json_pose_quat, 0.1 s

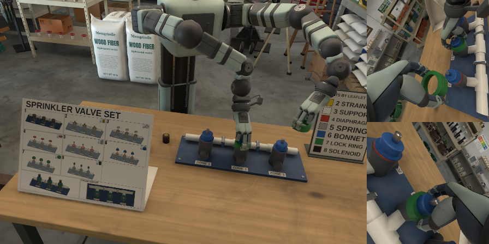R 553 27 90, 0 -2 -100, 96 -27 1, 49, tips 4 8 104, 19 71 105, 4 69 105, -8 36 47. L 633 194 199, 1 0 -100, -36 93 -1, 54, tips 13 -6 105, 20 -73 105, 5 -72 105, -8 -35 51. Base. Camera 1172 -449 707, -76 30 -58, 33 94 4
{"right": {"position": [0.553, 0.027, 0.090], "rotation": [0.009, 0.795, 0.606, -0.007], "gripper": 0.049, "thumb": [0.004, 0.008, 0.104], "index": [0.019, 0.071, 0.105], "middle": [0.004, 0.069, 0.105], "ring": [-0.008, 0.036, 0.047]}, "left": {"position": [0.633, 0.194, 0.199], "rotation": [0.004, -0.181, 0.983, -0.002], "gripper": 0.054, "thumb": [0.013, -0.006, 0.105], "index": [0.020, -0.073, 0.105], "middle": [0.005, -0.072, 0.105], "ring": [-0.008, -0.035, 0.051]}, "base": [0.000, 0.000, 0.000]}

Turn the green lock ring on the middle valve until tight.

{"right": {"position": [0.552, 0.033, 0.091], "rotation": [0.004, 0.845, 0.534, -0.006], "gripper": 0.035, "thumb": [0.020, 0.022, 0.103], "index": [0.018, 0.063, 0.105], "middle": [0.004, 0.065, 0.104]}, "left": {"position": [0.634, 0.194, 0.199], "gripper": 0.039, "thumb": [0.013, -0.011, 0.105], "index": [0.020, -0.071, 0.105], "middle": [0.006, -0.067, 0.105]}}
